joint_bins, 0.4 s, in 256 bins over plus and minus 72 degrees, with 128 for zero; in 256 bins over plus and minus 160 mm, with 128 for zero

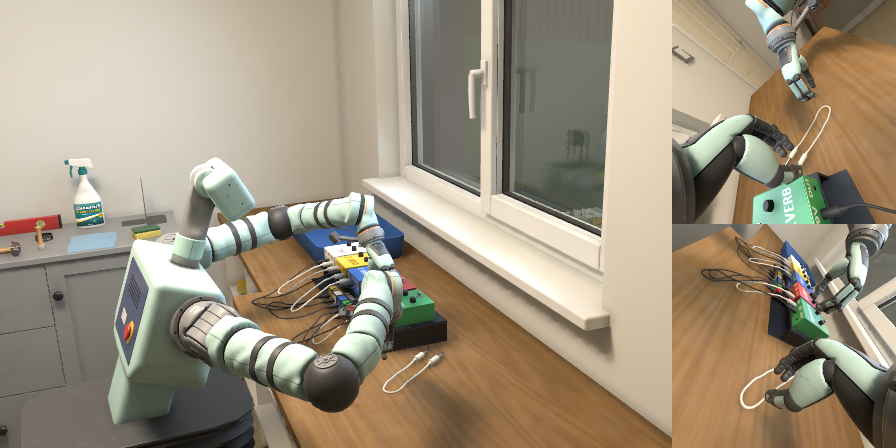R joints 57 89 -22 125 119 -73 17, 490 -225 96, 0 0 -100, 57 82 0, 21, tips 13 22 105, 20 56 105, 6 56 105. L joints 109 39 -59 86 121 -81 16, 565 -63 159, 0 0 -100, -20 98 0, 20, tips 13 -23 105, 20 -55 105, 5 -56 105. Torso joints 89. Base. Camera -119 -1499 804, 36 89 -29, 92 -39 -5

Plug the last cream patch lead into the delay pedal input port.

134 140 135 135 144 125 134 64 128 128 128 128 128 128 128 128 128 139 102 121 96 114 134 140 64 128 128 128 128 128 128 128 128 128 128 128 128 128
